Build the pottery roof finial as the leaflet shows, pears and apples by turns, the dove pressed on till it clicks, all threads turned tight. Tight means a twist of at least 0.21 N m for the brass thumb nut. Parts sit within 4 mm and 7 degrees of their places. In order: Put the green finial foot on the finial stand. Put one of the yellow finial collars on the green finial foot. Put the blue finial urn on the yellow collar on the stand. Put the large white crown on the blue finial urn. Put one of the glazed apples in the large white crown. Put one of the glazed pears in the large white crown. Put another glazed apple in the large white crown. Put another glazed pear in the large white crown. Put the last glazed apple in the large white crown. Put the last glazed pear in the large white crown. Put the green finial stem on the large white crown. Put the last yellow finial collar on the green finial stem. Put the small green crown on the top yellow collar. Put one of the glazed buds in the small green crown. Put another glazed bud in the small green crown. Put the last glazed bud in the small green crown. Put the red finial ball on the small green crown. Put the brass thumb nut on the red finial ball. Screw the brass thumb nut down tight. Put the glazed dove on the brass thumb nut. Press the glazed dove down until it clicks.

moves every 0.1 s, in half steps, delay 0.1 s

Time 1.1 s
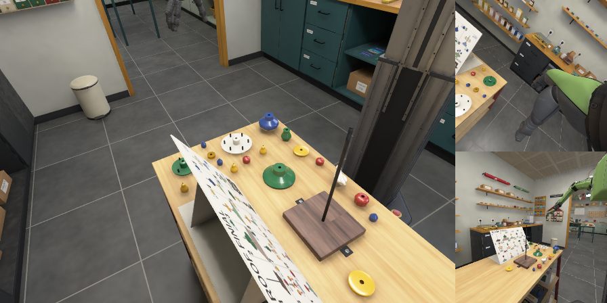C543 R462562479500600500420500440096t515488623i521606624m504606625r487607622e527463517

hold
Rm500498500
Ri498500500m500481499r500489501
Ri496500500m500456485r500458494
Ri495500500m502445462r502436467
Rm502458456r503449447
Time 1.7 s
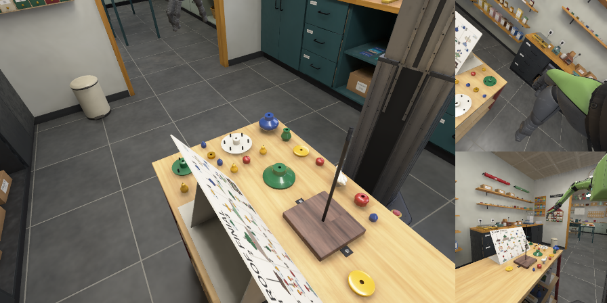C543 R462562479500600500420500440086t515488623i518605624m504573618r487578620e527463517

Ri498500500m502482468r502477457
Rr501496479
Rm500499494r500499493
Rm500500496r500500495
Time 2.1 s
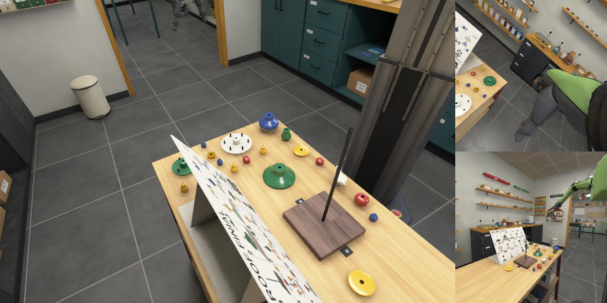C543 R462562479500600500420500440072t515488623i516605624m506544578r490540571e527463517

Rr500501496 B500500503
B500500510
B500500520
R499500496 B500500530
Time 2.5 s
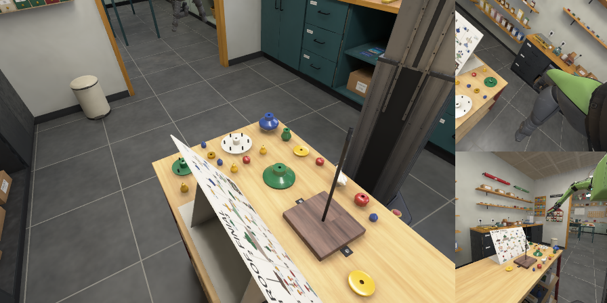C543 R462562476500600500421500438072t515488623i516605624m506544575r490540566e527463515

B500500540
R501500496 B500500549
R501500496 B500500557
B500500563
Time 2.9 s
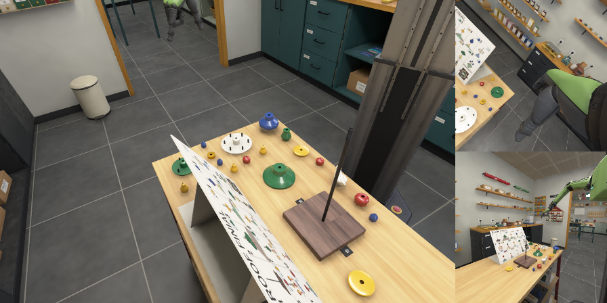C543 R461562453500600500430500429072t515488623i516605624m506544575r490540566e521463502

B500500569
R502498498 B500500574
B500500578
B500500581
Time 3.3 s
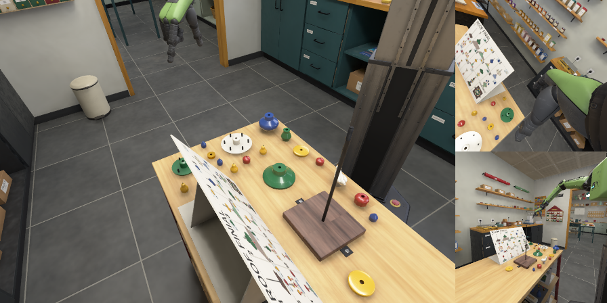C543 R467562415500600500446500416072t515488623i516605624m506544575r490540566e516463476

B500500582
B500500582
B500500580
B500500578
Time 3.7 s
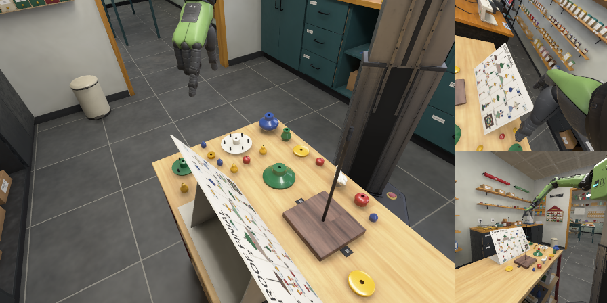C543 R484562374500600500468500405072t515488623i516605624m506544575r490540566e516463445

B500500574
B500500569
B500500563
B500500556
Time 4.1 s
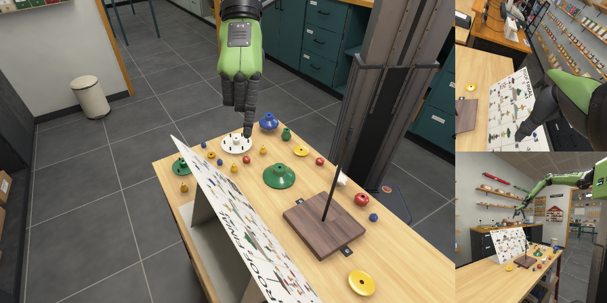C543 R506562341500600500489500401072t515488623i516605624m506544575r490540566e522463418

B500500548
R498500502 B500500539
B500500529
B500500519
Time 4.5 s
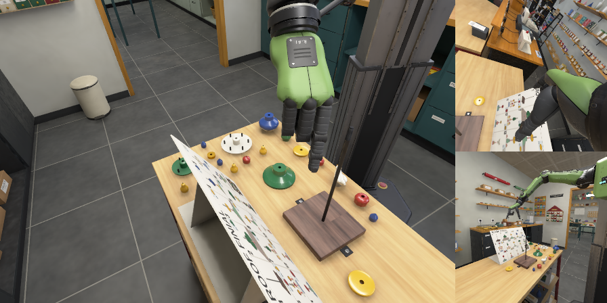C543 R523562324500600500503500400072t515488623i516605624m506544575r490540566e530463400

R498500502 B500500510
R496500503
hold
hold
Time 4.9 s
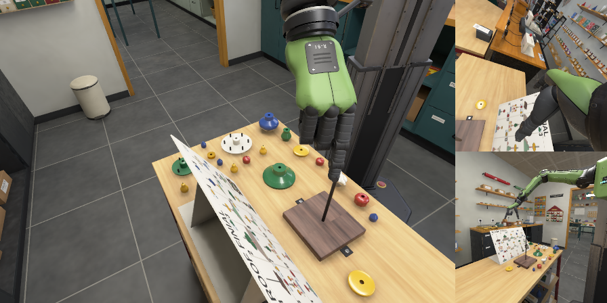C543 R527562321500600500506500400072t515488623i516605624m506544575r490540566e532463396

hold
hold
R497516519499504496500t500505501i500495501
R490532542499510492500t500512501i500489501
R485548563496514488500t500512501i500488501
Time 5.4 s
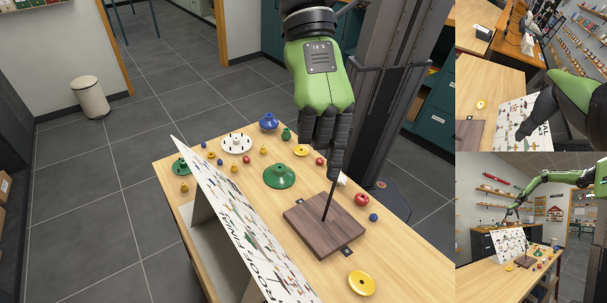C543 R526563323501600500504500400070t515489623i516604624m506544575r490540566e531464397

R480556576496516484500t500513500i500487500
R481562581496518484500t500512500i500488500
R485564581496518484500t500511501i500488501m500500499r500500499
R489564578495518482500t500503500i500497500r500500499
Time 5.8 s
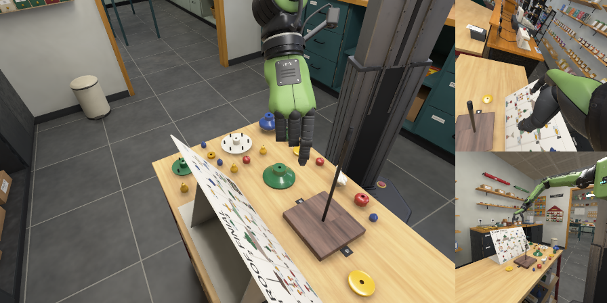C543 R523575338511599497492497400046t515505624i516587625m506544575r490540566e522474412

R487566579495520482500t500510499i500490499
R487566577496520484500t501522497i501479497m500500497r500500497
R487568577496520486500t500499500i500502500m500500501r500500501
R489570576496520486500i499510501
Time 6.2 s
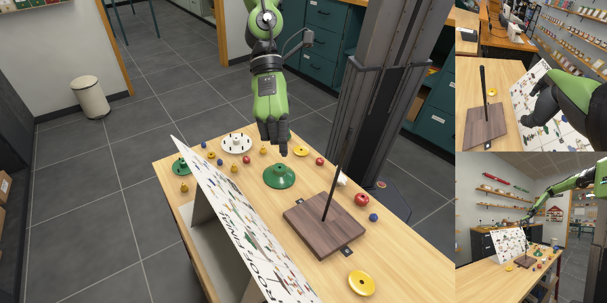C543 R520589354522597491478496403026t515518624i516573625m506544573r490540565e517490432

R490572574494522487500m500500502r500500502
R492572572494522487500
R492574572494520487500
R494574570496520488500
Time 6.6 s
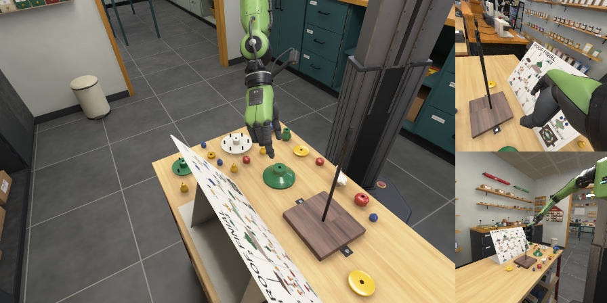C543 R519604370530594483462495408038t515511625i515583626m506544574r490540566e520508450

R494576570496522488500
R496576569496522488500
R498578569497522490500
R500576569499520490500
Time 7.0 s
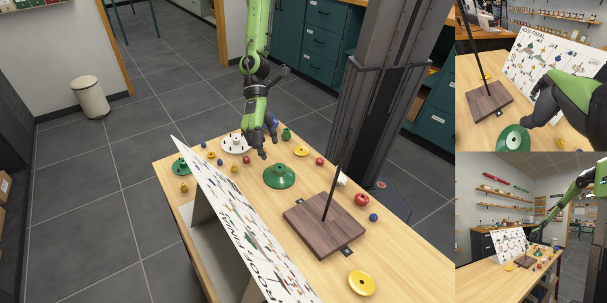C543 R517620385535590475448496415039t515510625i515583626m506544574r490540566e529524463

R499572567499520490500
R500558555499516492500
R502542540499512494500
R501522522
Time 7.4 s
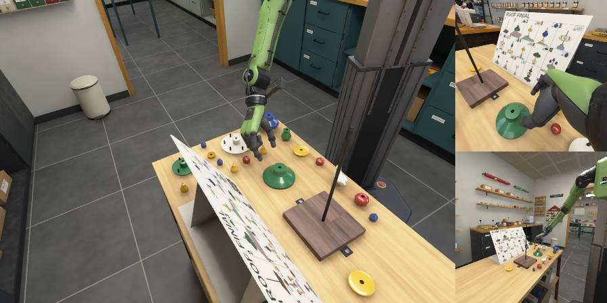C543 R517635398537587468436499423039t515510625i515583626m506544574r490540566e540537468

hold
hold
R500500500
hold
R500500500
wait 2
R516508482500506500500
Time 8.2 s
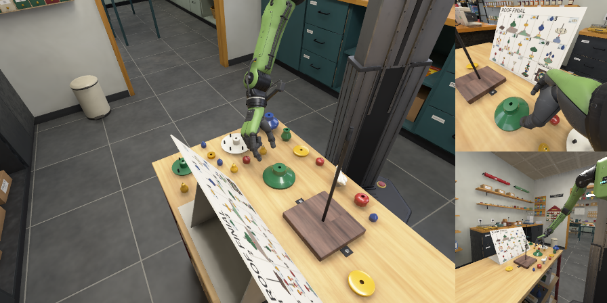C543 R518638401538587467434500425039t515510625i515583626m506544574r490540566e542539468

R533520465500510500500
R541530460500512500500
R535538465500512500500
R525536474500510500500
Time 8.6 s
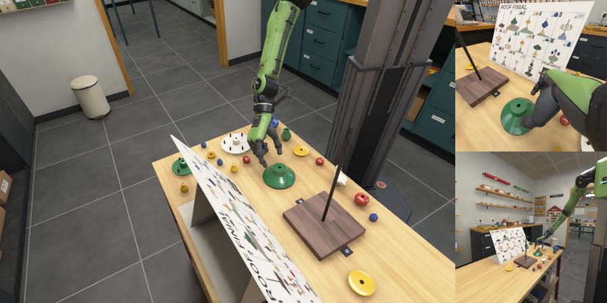C543 R523642395536586465430500429039t515510625i515583626m506544574r490540566e546544467

R516528484500508500500
R507514491
hold
hold
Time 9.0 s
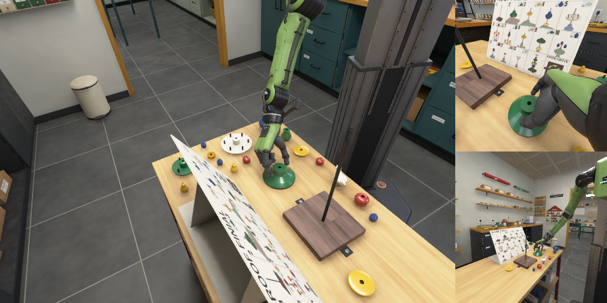C543 R527648391534586463426500433039t515510625i515583626m506544574r490540566e551550463

R500500502
Rt500506500i500496500
Ri500495500
Rt500506500
R498500502t500504500i500495500
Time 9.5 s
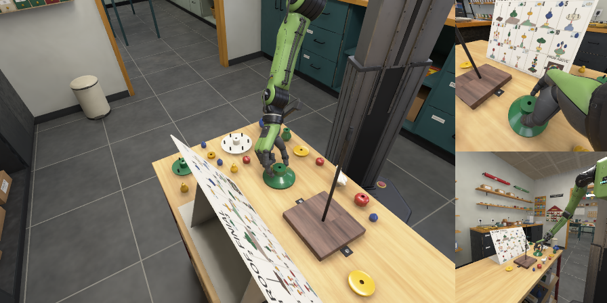C543 R527648391534586463426500433032t515515625i515579626m506544574r490540566e551550463

Rt500503500i500495500
R500500500t500503500i500494500
Rt500504500i500494500
Rt500504500i500494500
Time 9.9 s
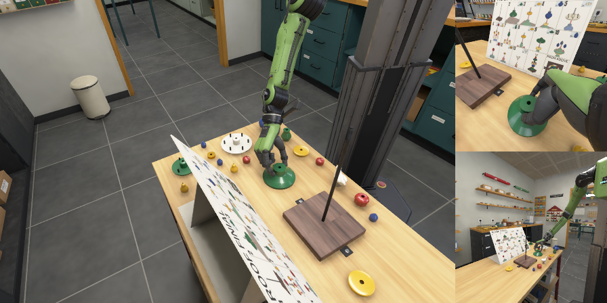C543 R527648391534587463426500433026t515518625i515574626m506544574r490540566e551550463

Rt500499500i500494500
Rt500505499i500494499
Rt501513498i502487497m500500497r500500498
Rt502522495i503480494r500500497
Rt502523495i503479494m500500497
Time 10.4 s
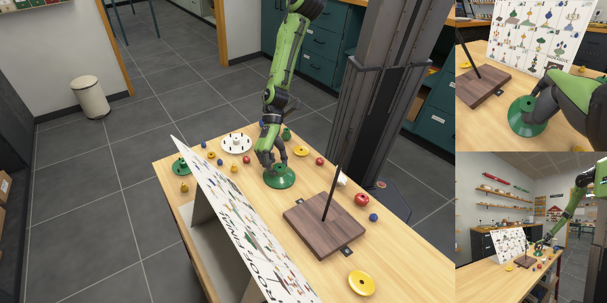C543 R526648391534587463426500433023t515519625i515570626m506544573r490540565e551550463

Rt502524494i503478493m500500497r500500497
Rm500500497r500500497
Rm500500497
Rm500500497r500500497
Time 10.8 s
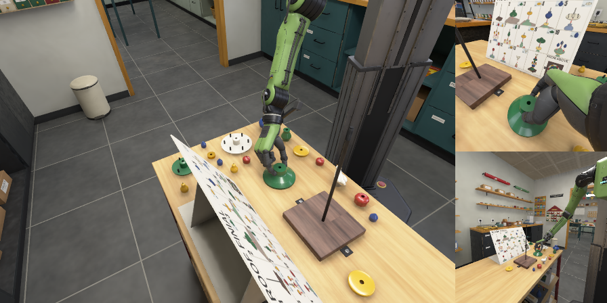C543 R527648391534587463426500433022t515520624i516570625m506544569r490540561e551550463

hold
Rm500500497r500501497
hold
Rm500500497r500501498
hold
R500496500
R500478500500496500500m500501499r500501499
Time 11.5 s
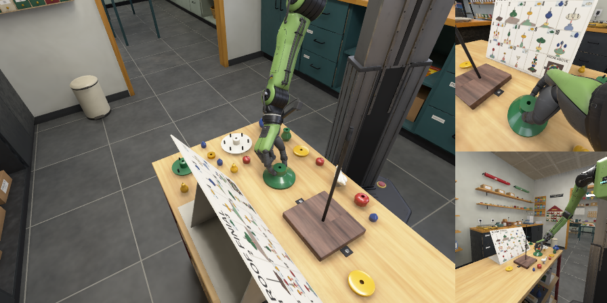C543 R527648391534586463426500433022t515520624i516570625m506544564r490542557e551550463

R499458496500492500500
R499444482504498497500
R497436466507510495500
R498432444507518495500
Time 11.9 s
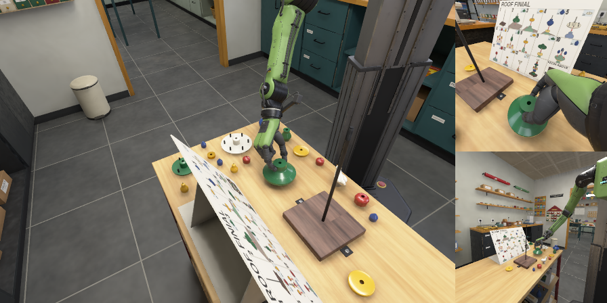C543 R526641390535587465428501431022t515520624i516570625m506545563r490543556e546544467

R500432429504520497500
R501432423502522500500
R503430425500524502500
R506428428498528502500
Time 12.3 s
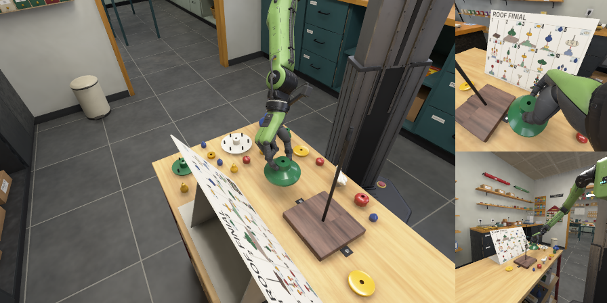C543 R526626376532587463418506442022t515520624i516570626m506545563r490543556e538537464

R506424430496530503500
R509420434497530505500
R512418440497532507500
R512416446495534507500
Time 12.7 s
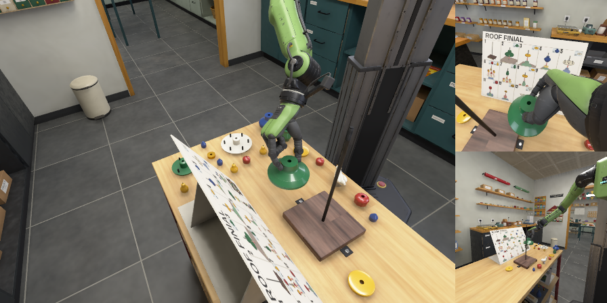C543 R527610361521587456408503461022t515520624i516570626m506545563r490543556e534535458

R513412450495534505500t504523494r500501500
R512410454495532507500
R508406456497532507500
R507404463499530506500
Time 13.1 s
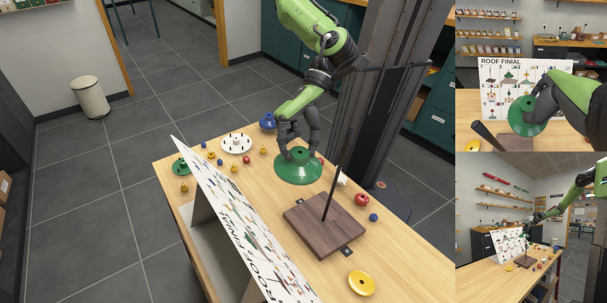C543 R529592350506586450401498485022t515520624i516570626m506545563r490543556e535538449

R508402469499528504500
R515404476498528500500
R522408485499526496500
R532432497501520494500
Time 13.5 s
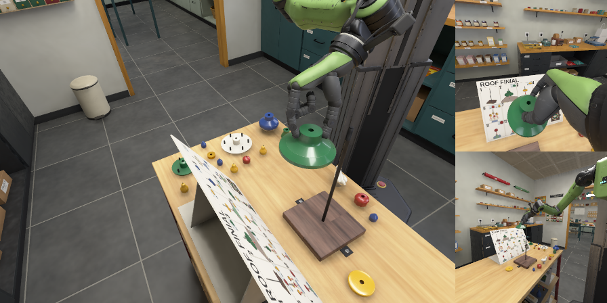C543 R530571343493586449400495507022t516520624i516570626m506545563r490543556e539542436

R535462507503512492500
R523484507
R508494503
hold
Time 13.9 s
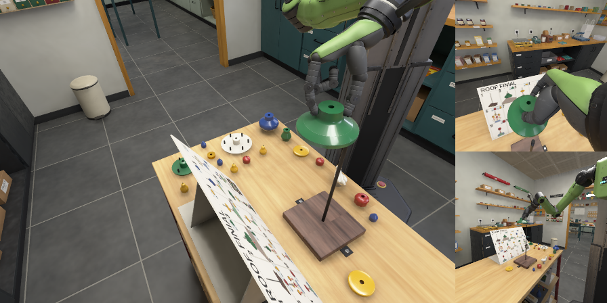C543 R536562343491587451401500517022t516520624i516570626m506545563r490543556e543545428

hold
hold
hold
hold
hold
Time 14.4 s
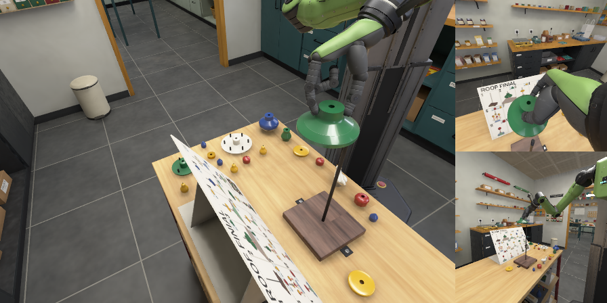C543 R536562343492587451401500517022t516520624i516570626m506545563r490543556e543545428

R517500508500494500500
R534500513500488500500
R543500516500482500500
R545500516500482500500
